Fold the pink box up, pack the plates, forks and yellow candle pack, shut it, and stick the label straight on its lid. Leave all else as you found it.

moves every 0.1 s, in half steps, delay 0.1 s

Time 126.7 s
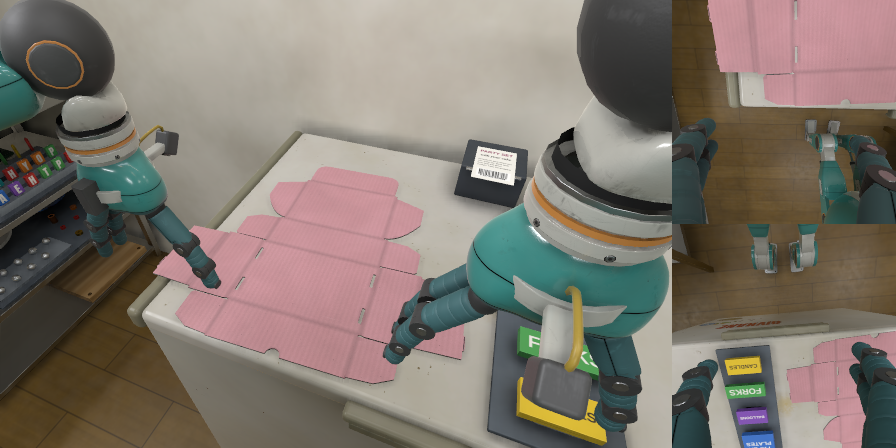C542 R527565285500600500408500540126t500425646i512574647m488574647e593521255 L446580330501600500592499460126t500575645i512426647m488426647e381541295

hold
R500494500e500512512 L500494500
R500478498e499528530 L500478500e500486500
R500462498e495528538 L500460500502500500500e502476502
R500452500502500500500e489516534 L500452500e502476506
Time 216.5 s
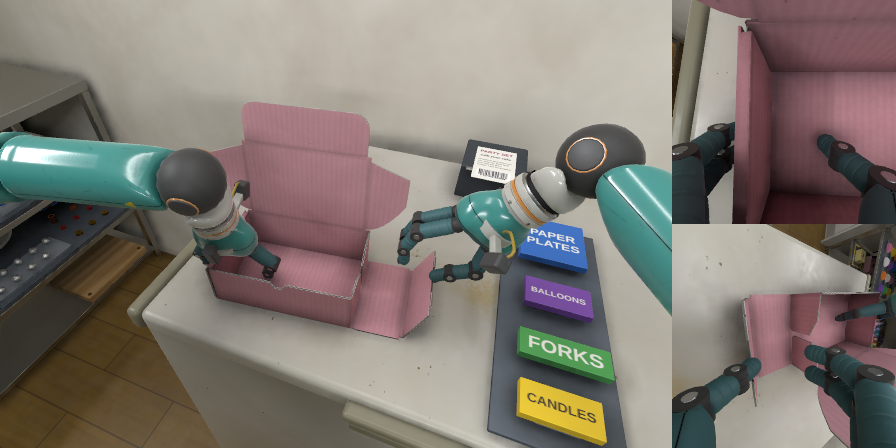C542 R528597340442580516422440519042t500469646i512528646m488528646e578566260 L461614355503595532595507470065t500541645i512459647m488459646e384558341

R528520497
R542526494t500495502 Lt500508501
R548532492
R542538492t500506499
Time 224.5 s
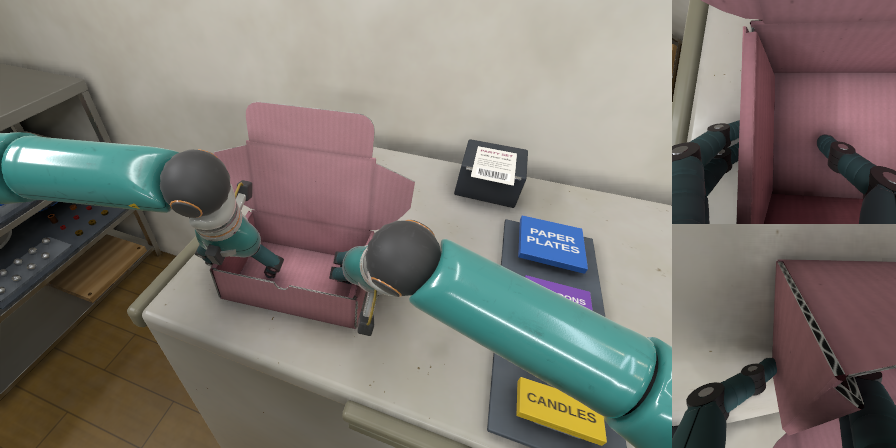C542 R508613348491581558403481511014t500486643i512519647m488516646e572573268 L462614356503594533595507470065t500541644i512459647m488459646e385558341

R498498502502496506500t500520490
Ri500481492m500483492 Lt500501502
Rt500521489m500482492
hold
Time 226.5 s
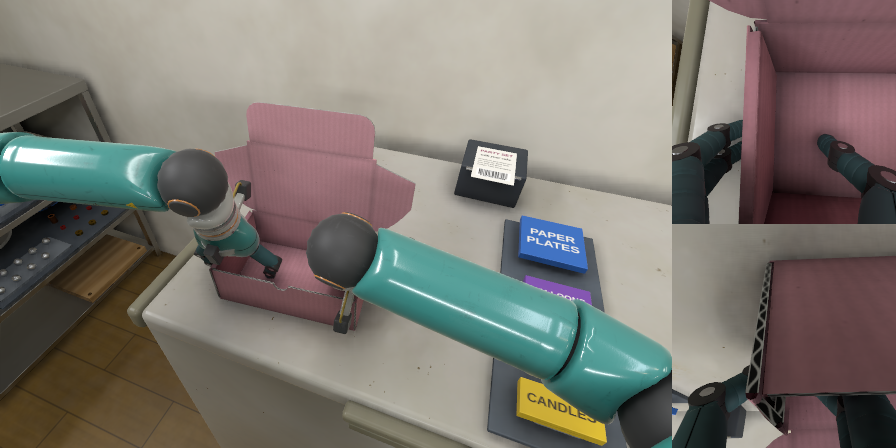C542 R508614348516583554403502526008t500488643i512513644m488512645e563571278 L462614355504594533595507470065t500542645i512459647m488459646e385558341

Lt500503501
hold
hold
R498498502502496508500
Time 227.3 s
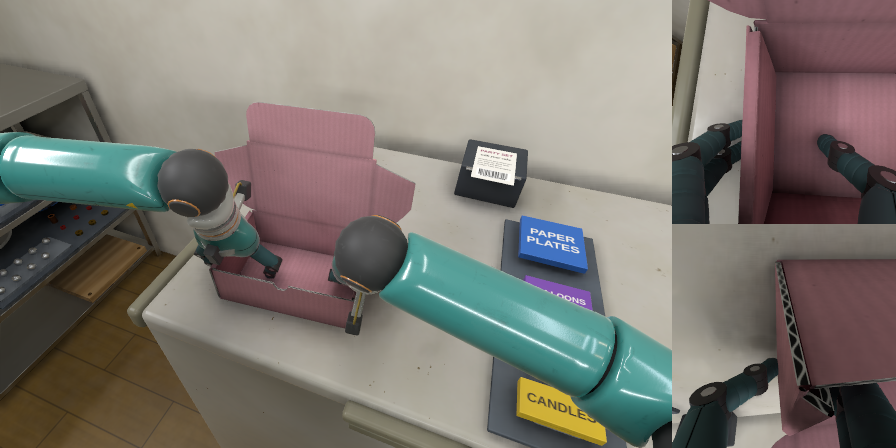C542 R509614348502583556402490518007t500489643i512513645m488512645e567572274 L462614355504594533595507470065t500542645i512459647m488459646e385558341

R498492506505484522500
R496492506507482524500
R496490506507484522500
R494492504505490514500t500523487m500481490
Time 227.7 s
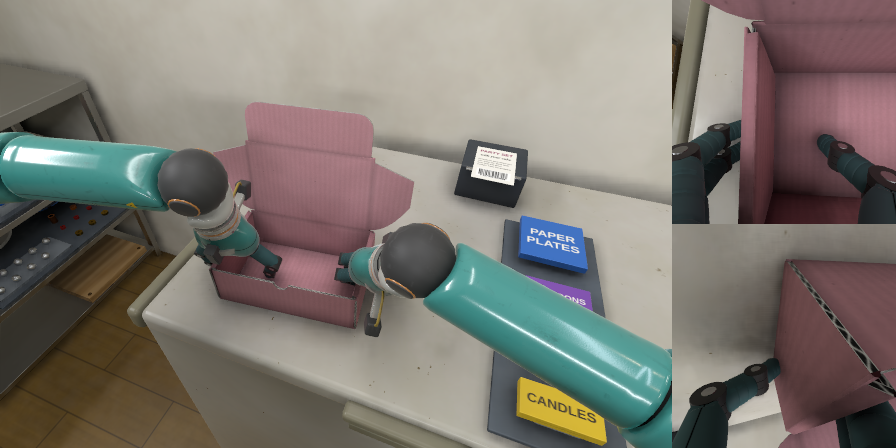C542 R509614348484579559403475507006t500490642i512514646m488512646e573573265 L462614356504594533595507470065t500541645i512459647m488459646e384558341

Lt500505501
R492492504502498504500
hold
hold
R492490502510496504500t500519490i500484492m500481490 Lt500506501
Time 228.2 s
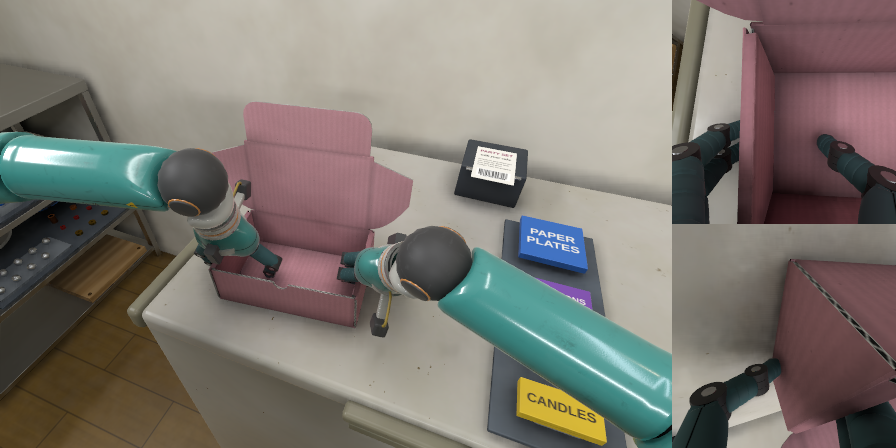C542 R509613348479578559404471504006t500490642i512514646m488513646e575574263 L462614356504594533595507470065t500541645i512459647m488459646e384558341

R494488502518494505500t500515493i500488494m500485492
R494488502522492505500t500512495i500490496m500487494
R494486502524490505500t500511496i500492497m500489495
R496486502524490505500t500511496i500494498m500491496 Lt500506502
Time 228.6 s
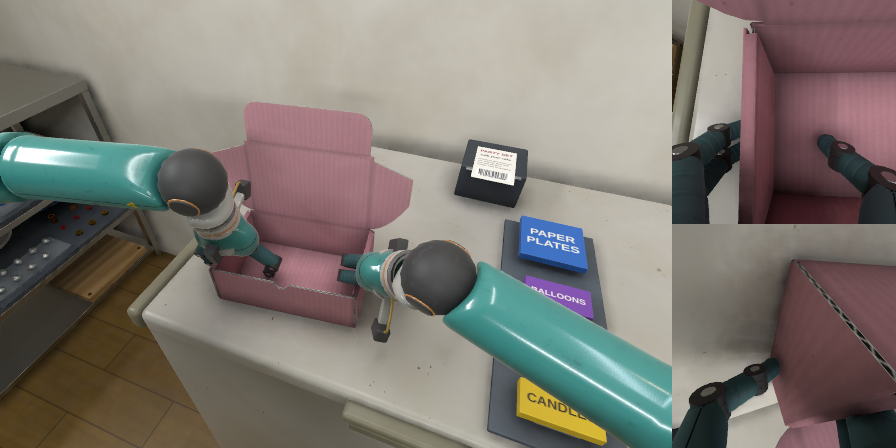C542 R509613348477573565405470500008t500488643i512514646m488512646e576575260 L462614356504594533595507470065t500542645i512459647m488459646e384558341

R498486500526490505500t500512495i500496498m500493496
R500490502524492503500t500512495i500497499m500495497
R500496502522492503500i500497499m500496498
R500504500516492503500t500512495i500497499
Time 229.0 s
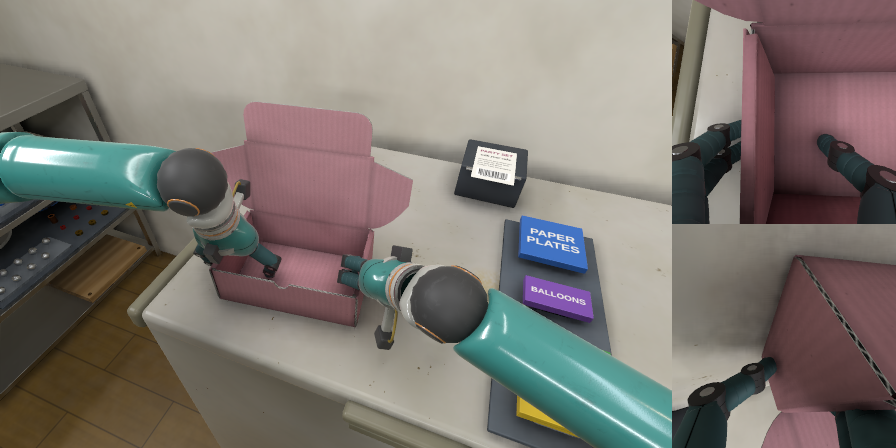C542 R508611349473562573405469491011t500485645i512514645m488512645e578578254 L462614356504594533595507471065t500542646i512459647m488459646e384558341

R498510500510494502500m500496498 Lt500507501
R498512500
Rm500497498
Lt500507500
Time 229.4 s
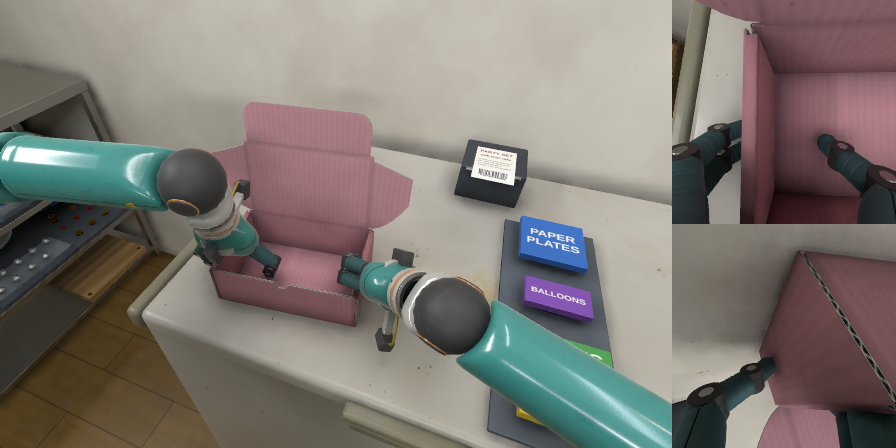C542 R508610349471558576406469489013t500484645i512516645m488512645e578579253 L462614356504594533595507471065t500542646i512459647m488459646e384558341

hold
R498512500t500517493i500494499m500495498 L496526498
R498516500t500523489i500489497m500490496 Lt500506501
R498518500t500524488m500489496
R496522500
R496528500t500522489
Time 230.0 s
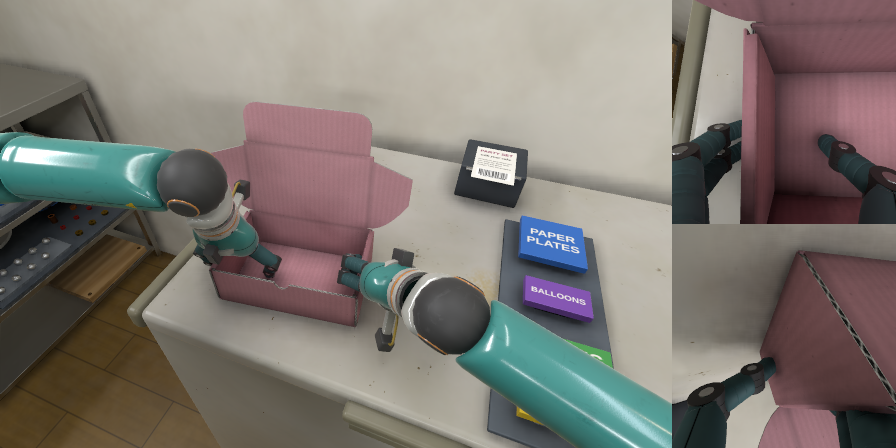C542 R508610349472559576406469489011t500485645i512514645m488511645e578579253 L462614356503594533595507471066t500542645i512459647m488459646e384558341

R496534500
R496540500t500521490i500487495m500489495
R496544500
R496548500 Lt500505501
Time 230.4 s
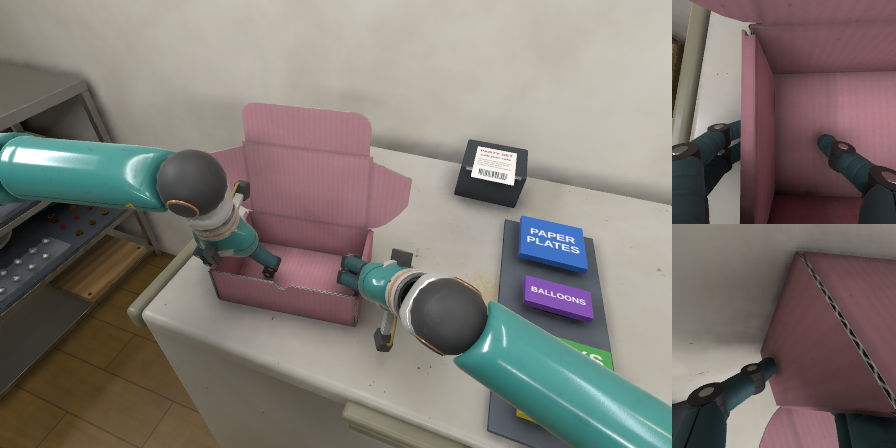C542 R508611349472558576406469489009t500485644i512512644m488510644e578580253 L461614355503594533595507471065t500542645i512459647m488459646e384558341

R496550500
hold
hold
hold
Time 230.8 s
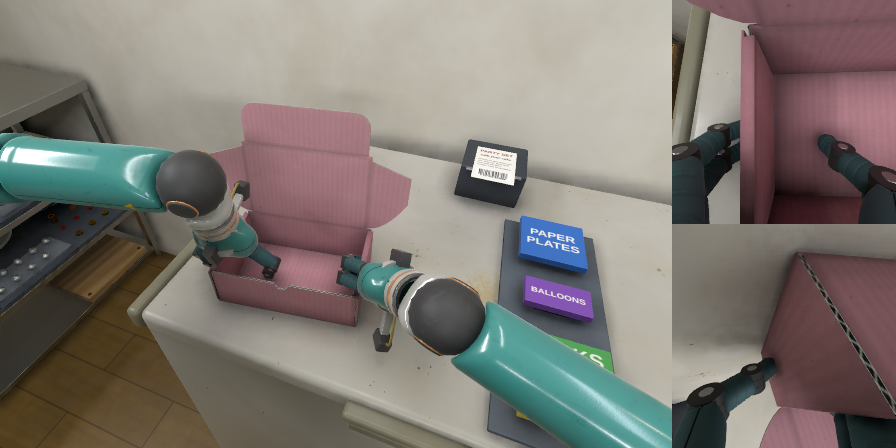C542 R508611349473559576405469490007t500485644i512511643m488509644e578580253 L461614355503594533595507471065t500542645i512459647m488459646e384558341

hold
hold
Lt500505502
hold
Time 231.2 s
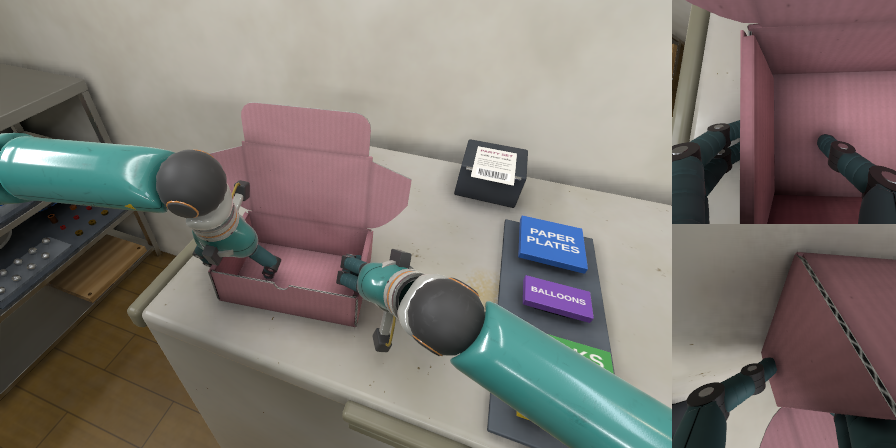C542 R508611349473559576405470490007t500485644i512510643m488509644e577580253 L461614355503594533595507471065t500542645i512459647m488459646e384558341

hold
Rt500519491i500491498m500492496
R496550500t500517493i500493499m500493497
Rt500515494i500494499m500495498 Lt500506501
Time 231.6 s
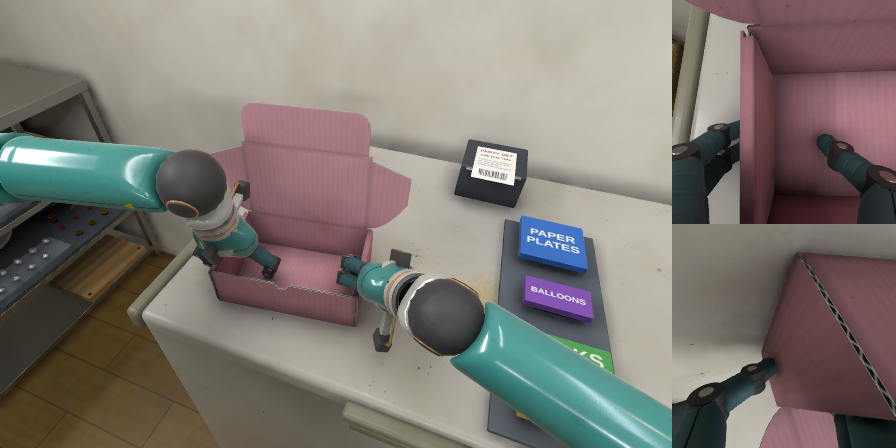C542 R508611349473559576405470490007t500485644i512510643m488509644e577581253 L462614355503594533595507471065t500541646i512459647m488459646e384558341

Ri500494499
R496552500t500514495i500495499m500496498
Rt500513495
R496550500
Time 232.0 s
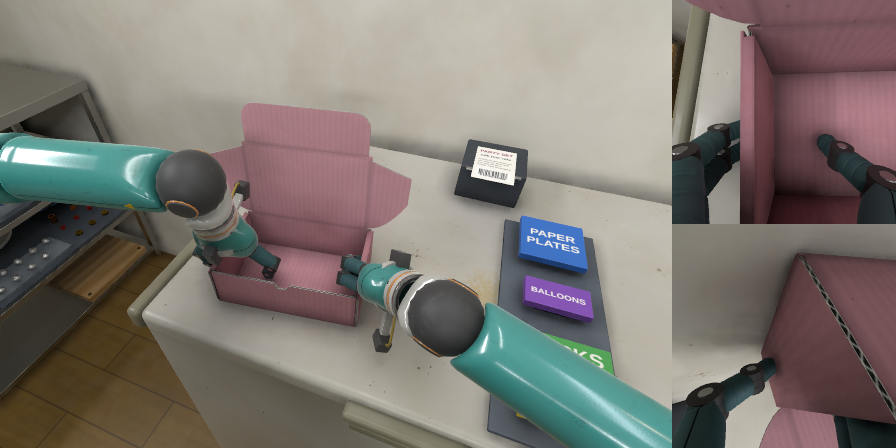C542 R508611349473558577405470490008t500485644i512512644m488509644e577581253 L461614355503594533595507471065t500541646i512459647m488459646e384558341

Ri500494499m500497499 Lt500506500
Rt500512496
hold
hold
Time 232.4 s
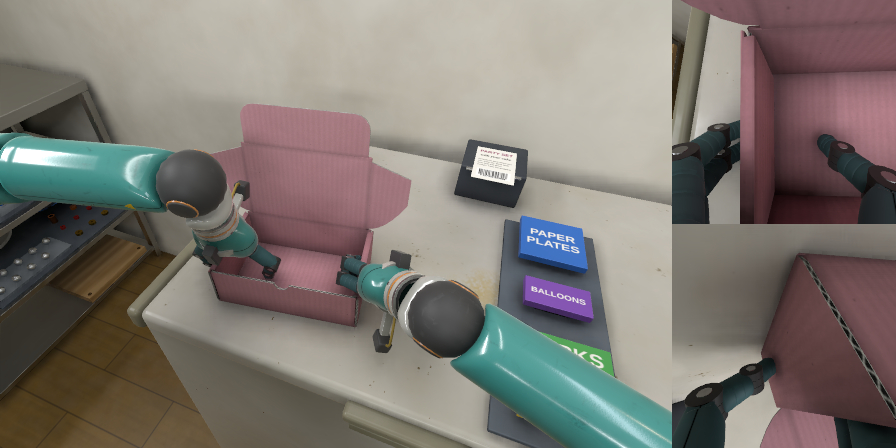C542 R508611349473558577405470489009t500485643i512513644m488509644e577581253 L461614355503594533595507471065t500542645i512459647m488459646e385558341

hold
R500534500t500509497i500496499m500498499
R502518502504490502500t500503499i500499500m500499500
R504502504t500499500i500501500m500501500e511486486
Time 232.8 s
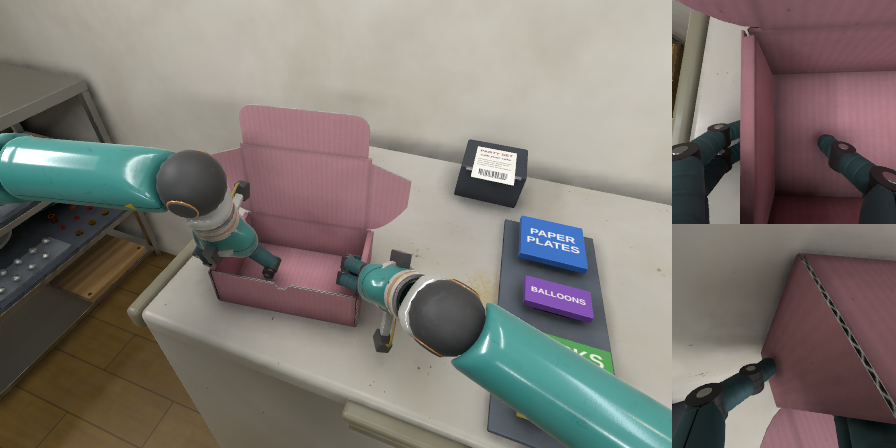C542 R508611349472559576405470489010t500484644i512513644m488509644e578580253 L461614355503594533595507470065t500542645i512459647m488459646e384558341

R506482504t500498500i500502500m500502500 Lt500505502
R504442504504504492500t500497500i500503500m500503500
R502410500501516480500t500501500i500501500m500500499 L496518500
R504406496493520478500t500495500i500505500m500506500 L492480496498496504500
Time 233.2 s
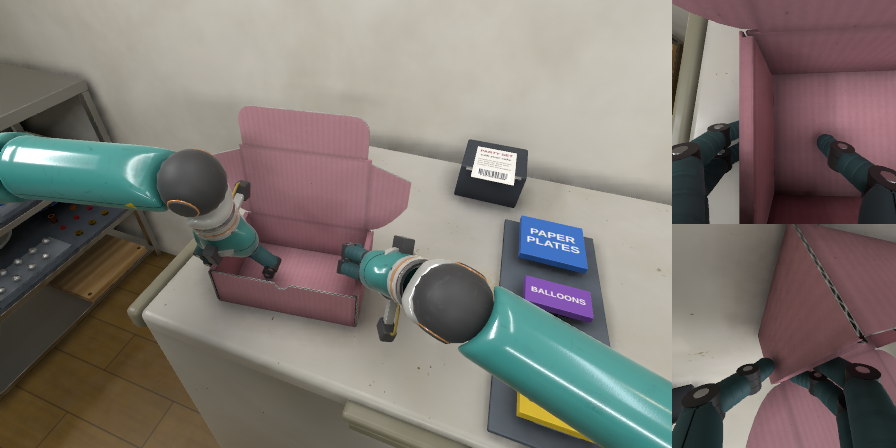C542 R509602349476558578404474490015t500482644i512516644m488512645e579576254 L462614355503594533595507470065t500541645i512459647m488459646e384558341

R514422493487520481500t500486501i500515501m500518501 L490436490496494498500
R532448487476516489500t500476501i500524502m500527502 L488402488498492492500t500499500
R549474482468510497500t500472501i500529502m500531502 L474404489496494488500t500497499
R561490480464506503500t500472501i500530501m500531501 L448432498497498486500t500496499
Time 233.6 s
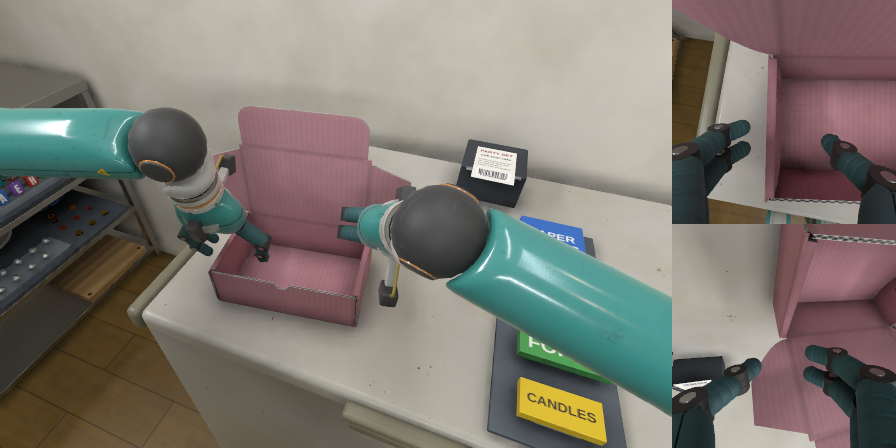C542 R514588348493570571401485505051t500465645i512533646m488531646e577564263 L459599353506595531597502474069t500545647i512459647m488459646e382553341

R563496480464506505500t500471500i500526500m500528500 L424460509495502482500
R563496482462506505500t500476500i500525500m500522500 L403480516495504480500
R563498480462506505500m500516500 L391488518495506480500
R563498480462506507500m500510499 L389494518495508480500
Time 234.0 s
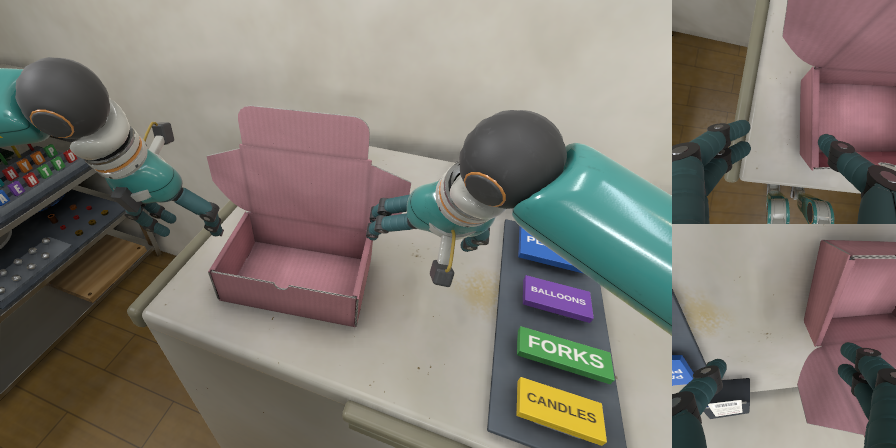C542 R528587343493586550402484514118t500431646i512567647m488565647e579556260 L442591356520594527596488473066t500542646i512459647m488459646e360547334

R563498482462508505500t500498500 L399494518495508480500
R565498486464508505500 L436496512496506488500
R564500490468506503500m500501500 L478500505498502496500
R570504503474506501500
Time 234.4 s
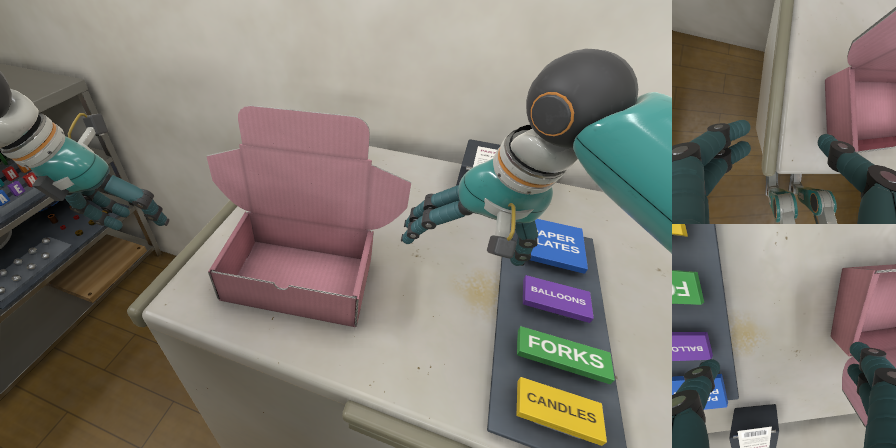C542 R541586339491596526404485523126t500427646i512572647m488572646e579553260 L425590358532592523592476469066t500542646i512459647m488459646e338541316

R572506513480506497500
R571508523488506496500
R575508531494508494500
R580512543500508492500
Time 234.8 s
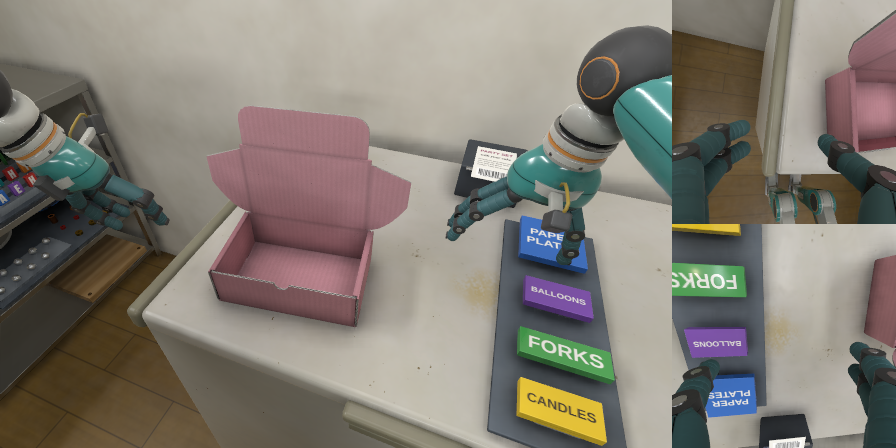C542 R557587342493599513405490529126t500427646i512572647m488572647e577551264 L425590359532592523592476469066t500542646i512459647m488459646e338541316

R582512553504508490500e483488525
R584514559508506488500e479490529 Le500494498
R586512563513506486500
R586514567515506487500
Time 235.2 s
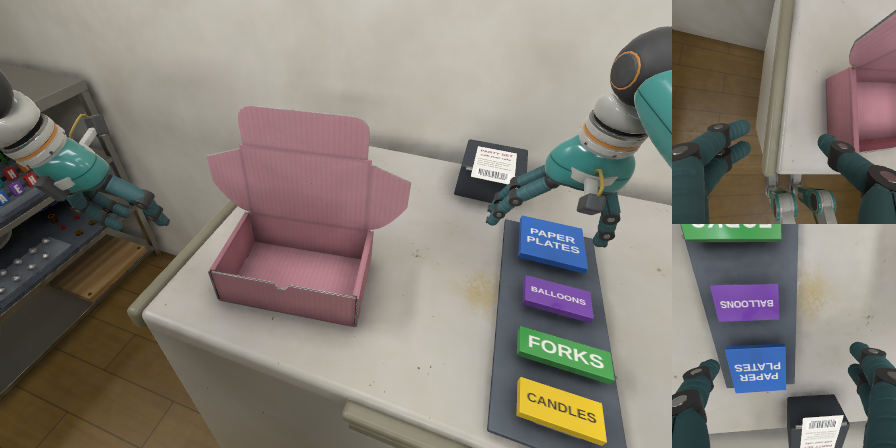C542 R578590355502598518406496534126t500427646i512572647m488572647e571550272 L425590359532592523592476469066t500542646i512459647m488459646e338540316

R580516563515506487500
R549508540510504490500
R517502517
hold
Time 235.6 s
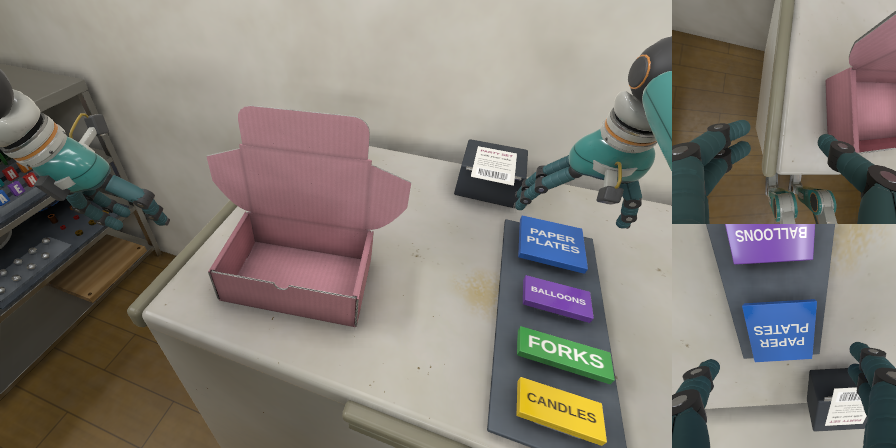C542 R589592363509597524407499536126t500427646i512572647m488572647e566549278 L425590359531592523592476469066t500542646i512459647m488459646e338540316

hold
R504536504i500501500
R506568510t500502500i500498500m500498500
R506576510t500503501i500498501m500497501
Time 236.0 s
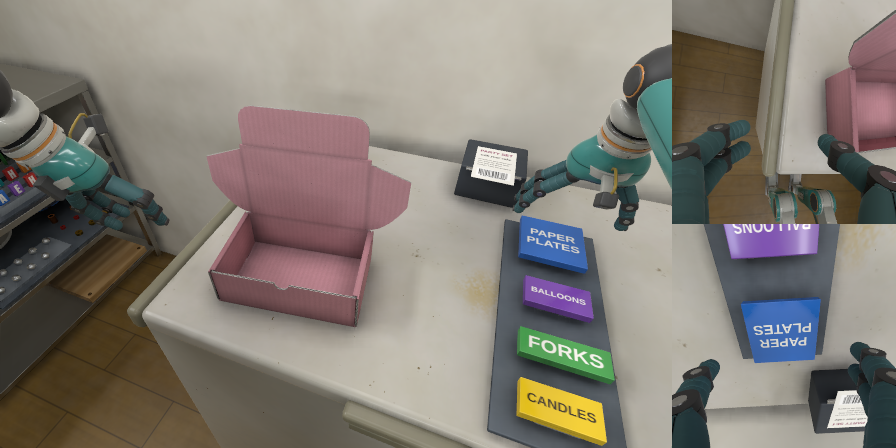C542 R590597364509597524407500536126t500427646i512572647m488572647e566550278 L425590359532592523592476469066t500542646i512459647m488459646e338540316

R504562508t500502500i500498500m500498500
R502554504t500502501m500498501
R502544502t500500499m500500499
R500526502t500502500i500499500m500498500
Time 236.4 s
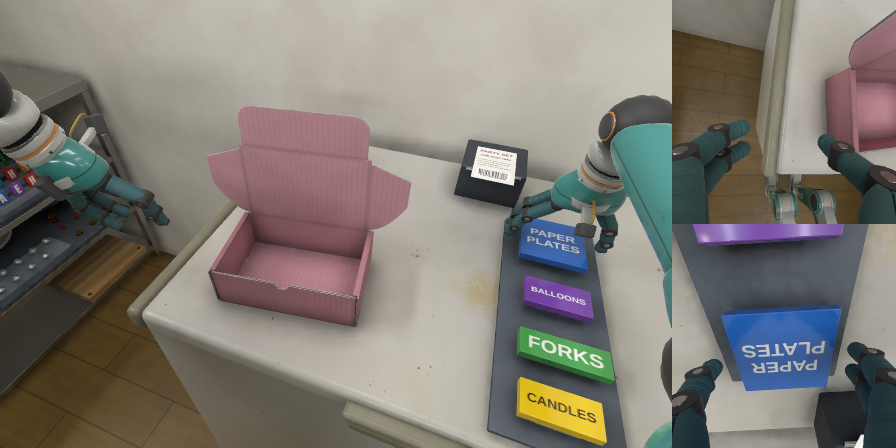C542 R590610365509597524407500536123t500430646i512570647m488569647e565557279 L425590359532592523592476469066t500542646i512459647m488459646e338540316

Rt500498499i500501499m500501499
R500500500t500499500i500500499
Rt500503500i500497500m500497500
Rt500505500i500495500m500495500
Ri500495500m500495500
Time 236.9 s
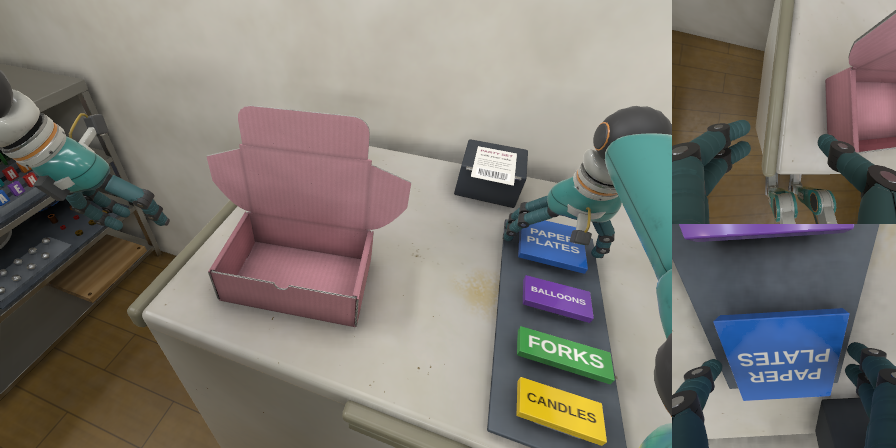C542 R590612365509597524407500536122t500430646i512569647m488569647e565559280 L425590359532592523592476469066t500542646i512459647m488459646e338540316

Rt500503500i500495500m500496500
Ri500496500m500495500
Rt500502500i500496500
Rt500503500i500496500m500495500
Rt500503499i500495500m500495500
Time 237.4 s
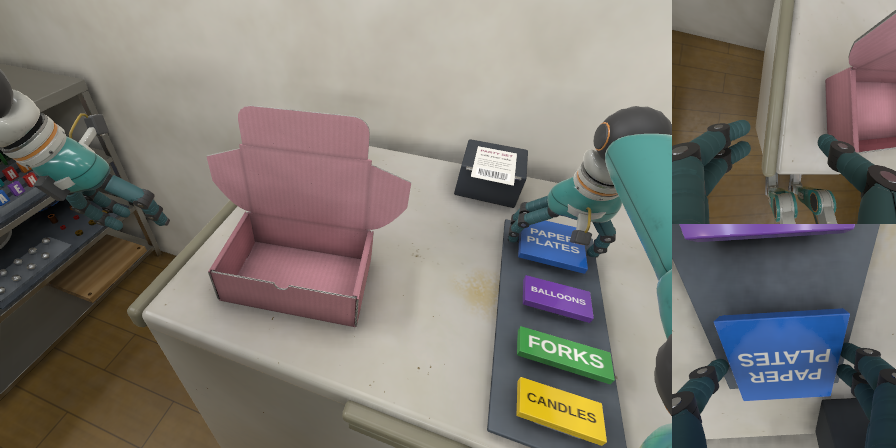C542 R590612365509597524407500536107t500436646i512561647m488560647e565559279 L425590359532592523592476469066t500542646i512459647m488459646e338540316

Rt500503499i500495500m500495500
Rt500503500i500495500m500495500
Rt500504500i500495500m500495500
Rt500501500i500495500m500495500
Ri500499500m500499500
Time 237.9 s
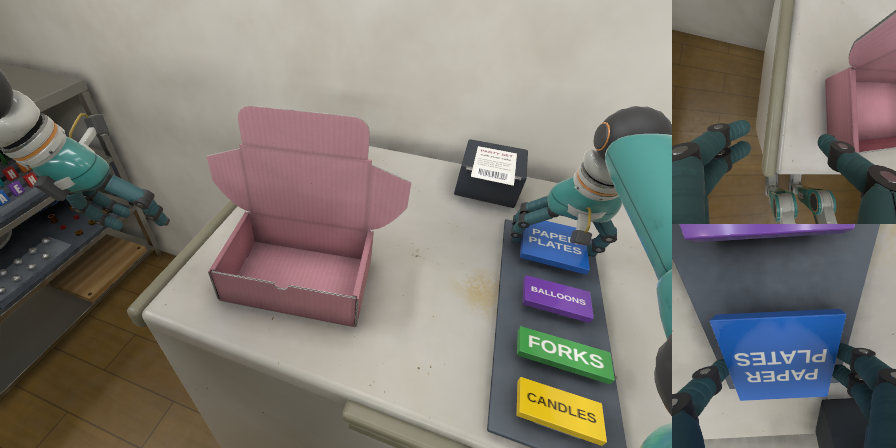C542 R590612365509597524407500536098t500440645i512555647m488554646e565559279 L425590359532592523592476469066t500542646i512459647m488459646e338540316

Rt500505501i500497501m500497501
Rt500510502i500495501m500495501
Rt500511502i500493501m500493501
Rt500510501
Rt500510500i500492500m500491500
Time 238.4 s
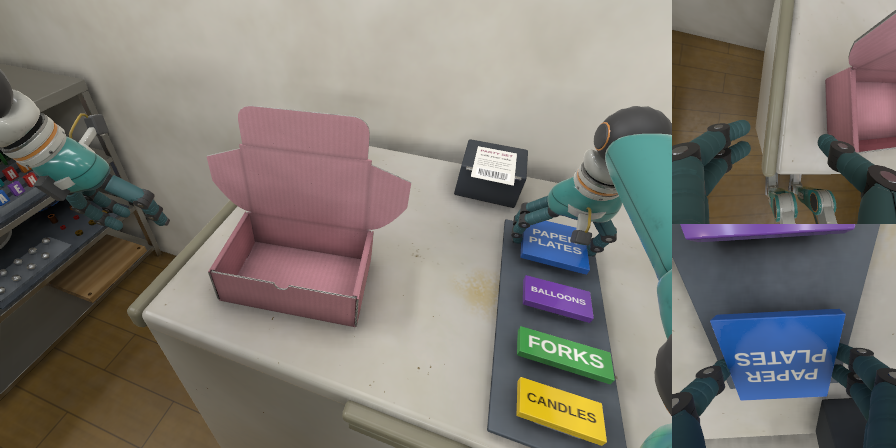C542 R590612365509597524407500536095t500442646i512553647m488553647e565559279 L425590359532592523592476469066t500542646i512459647m488459646e338540316

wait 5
R500500498
hold
hold
hold
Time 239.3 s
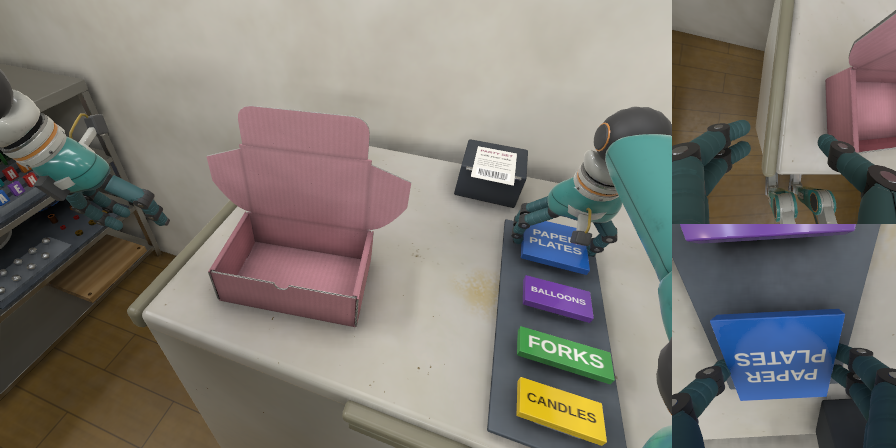C542 R590612365509597524407500536094t500441645i512553647m488553647e565559279 L425590359532592523592476469066t500542646i512459647m488459646e338540316

R498468496
R496438490
R489430484
R479438479500498500500e523470475
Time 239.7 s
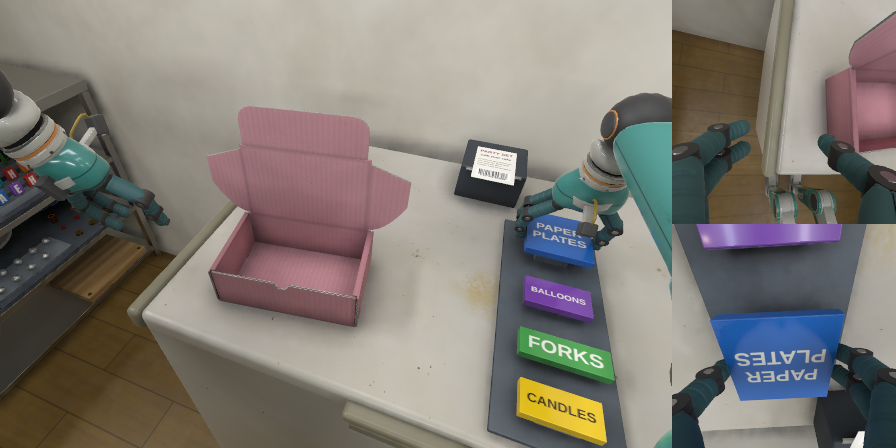C542 R590604364509597525407500537094t500441645i512553647m488553647e567555277 L425590359532592523592476469066t500542646i512459647m488459646e338540316

R465452471500496500500
R449464464500496500500
R434478456500494500500
R420484449498494500500
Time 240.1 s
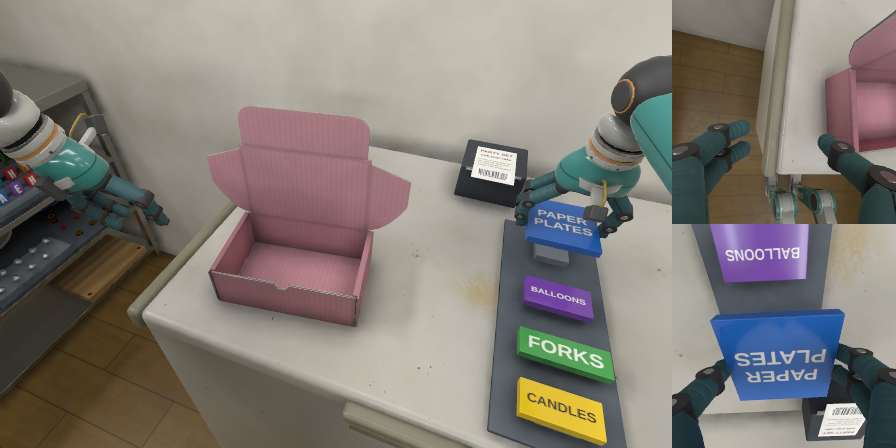C542 R583595358509596525406500534094t500441645i512553647m488553647e572552271 L425590359532592523592476469066t500542646i512459647m488459646e338540316

R412490445498494500500
R410494445500492500500
R410494451500492502500
R410494455498494502500
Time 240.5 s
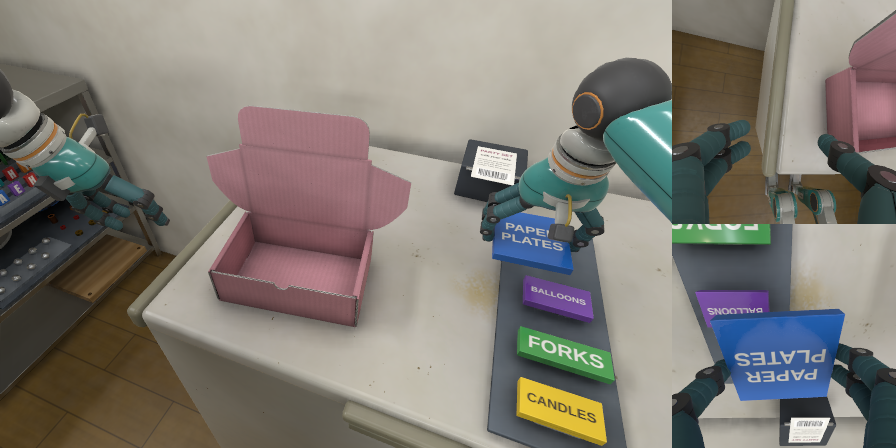C542 R564592347508596526405500530094t500441645i512553647m488553647e578552262 L425590359532592523592476469066t500542646i512459647m488459646e338540316

R407496465498494502500e498494504
R405496474
R403496484500496500500
R400498492500496500500
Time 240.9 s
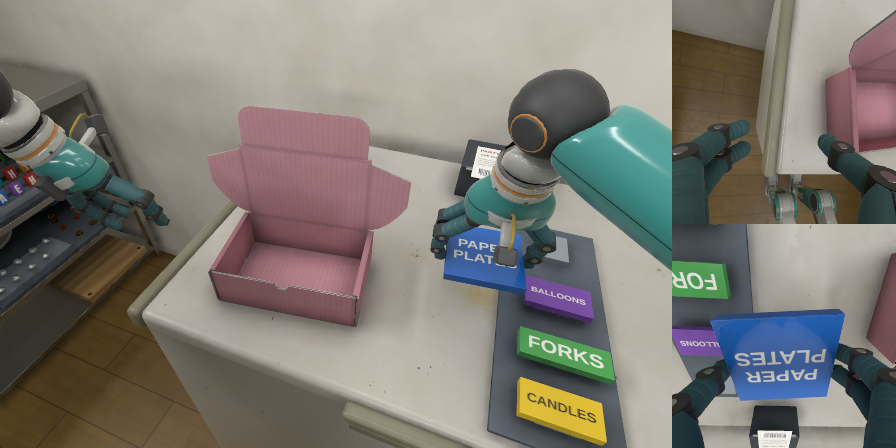C542 R544591339507597525403500526094t500441645i512553647m488553647e578552262 L425590359532592523592476469066t500542646i512459647m488459646e338540316

R402498502
R399496512
R397498518
R397500522
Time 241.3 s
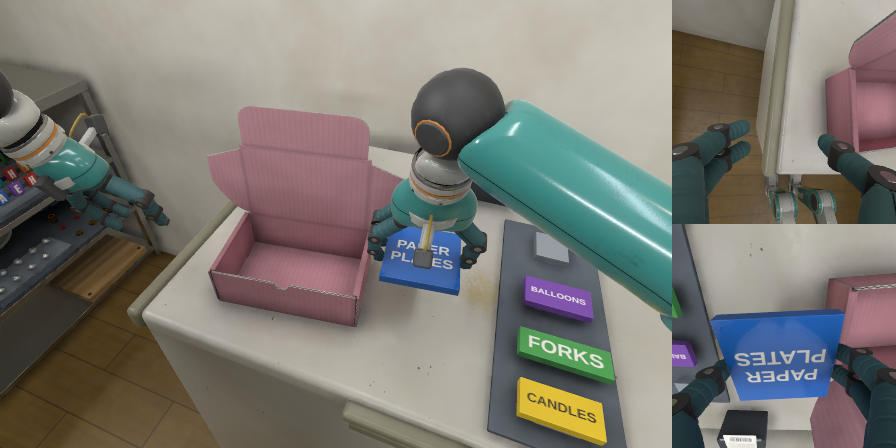C542 R520590340506596526403500525094t500441645i512553647m488553647e567553277 L425590359531592523592476469066t500542646i512459647m488459646e338540316

R397498524500498502500e432494564
R397498526
R397498524
R401504524500500500500
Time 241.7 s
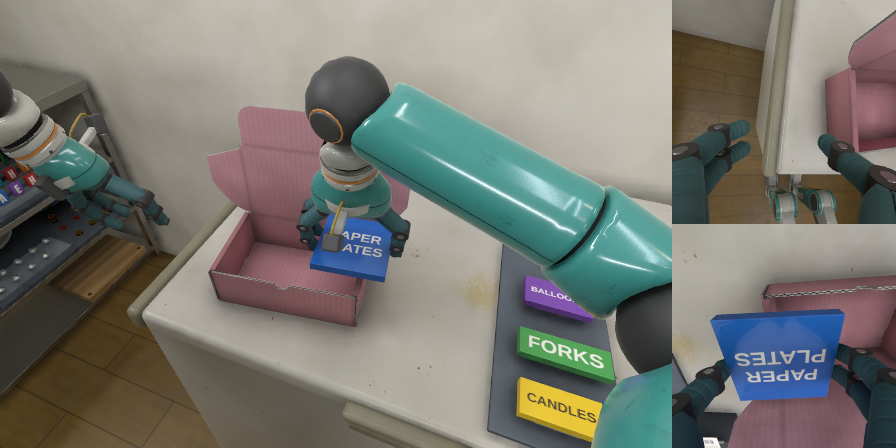C542 R501590345506597525403499524094t500441645i512553647m488553647e556553287 L425590359531592523592476469066t500542646i512459647m488459646e338540316

R421518529
R445534530
R473526521
hold
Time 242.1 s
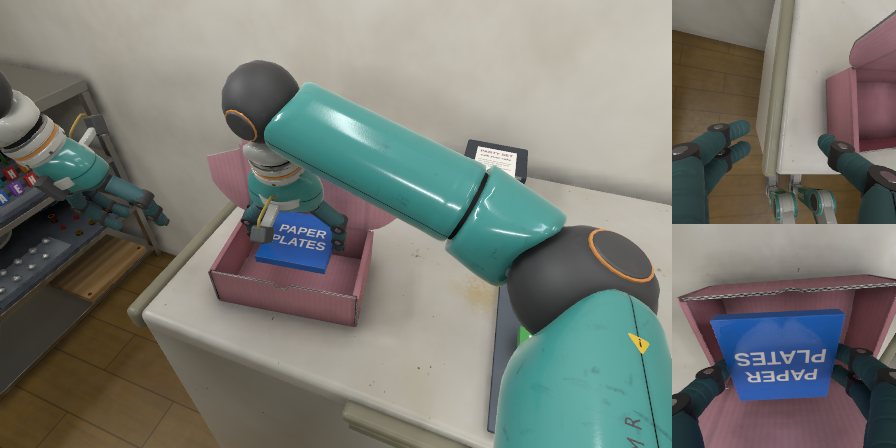C542 R483595351506597525403500524094t500441645i512553647m488553647e540555297 L425590359531592523592476469066t500542646i512459647m488459646e338540316

hold
hold
R500530500
R500558502
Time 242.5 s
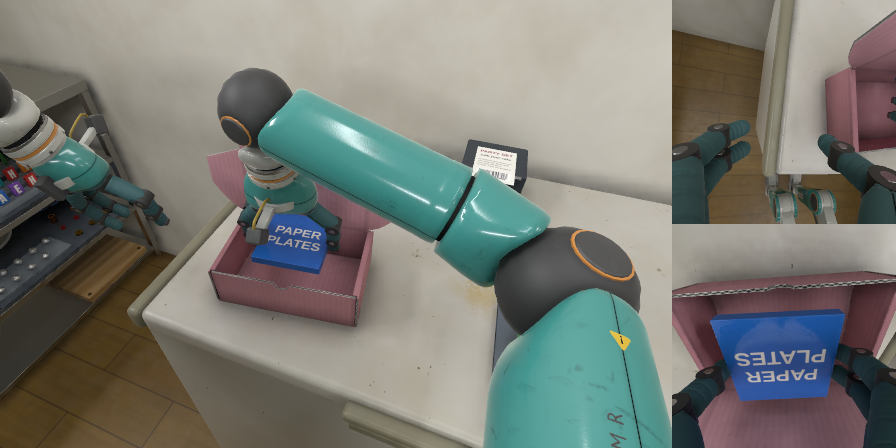C542 R483595352506597525403499524094t500441645i512553647m488553647e540555297 L425590359532592523592476469066t500542646i512459647m488459646e338540316

R500568500 L500500500
R500558500
R500550500
R498538502
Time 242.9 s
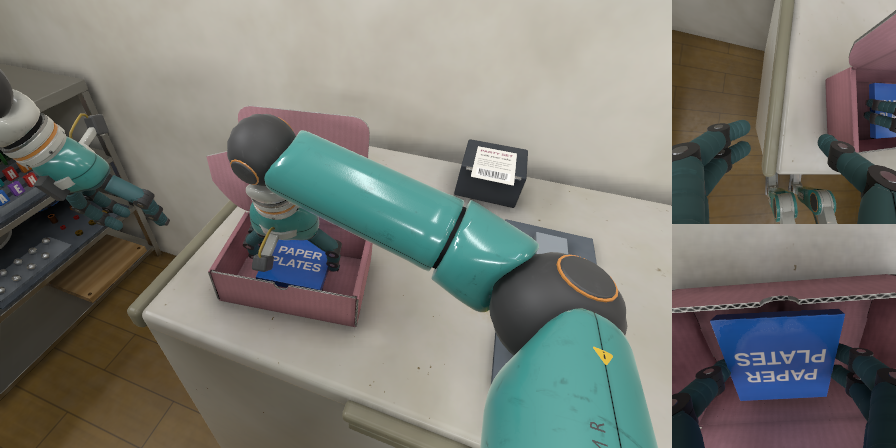C542 R483608352506597525403499524094t500441645i512553647m488553647e541562296 L425590359532592523592476469066t500542646i512459647m488459646e338540316

R500530500
R500520500t500508501i500495500m500495500e502504500
R500510500t500503500i500498500m500498500
Rt500499500i500501500m500501500
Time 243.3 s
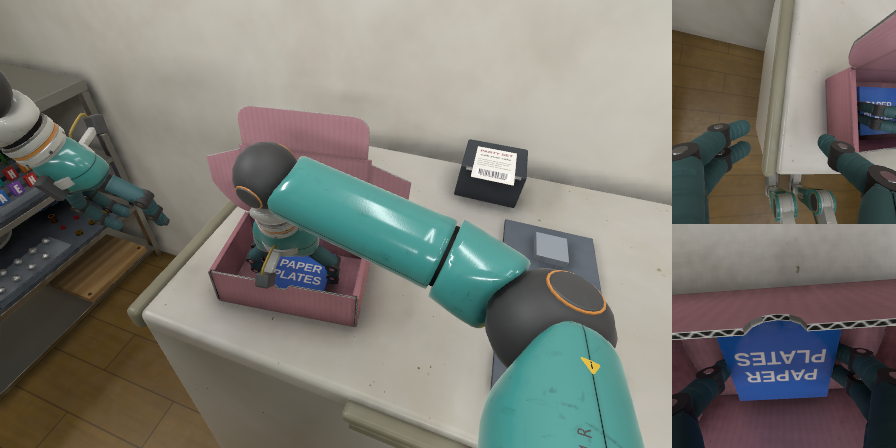C542 R482615352505597526403499524095t500441645i512553646m488553647e541565296 L425590359531592523592476469066t500542646i512459647m488459646e338541316

R500502500t500498500i500502500m500502500
Rt500497500i500503500m500503500
Rt500496500i500504500m500504500
Rt500491500i500513500m500511500
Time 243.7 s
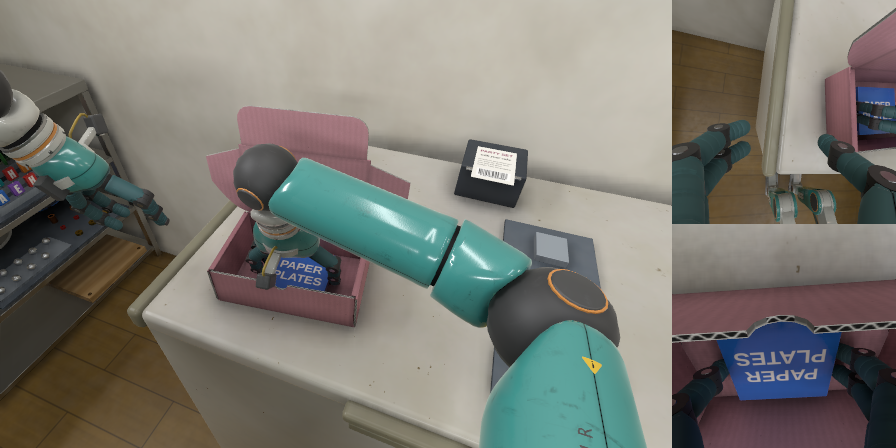C542 R482615352505597526403499524099t500439645i512555646m488555647e541565295 L425590359532592523592476469066t500542646i512459647m488459646e338540316

Rt500494500i500515500m500510500
Ri500514499
Rt500501500i500506499
Ri500498500
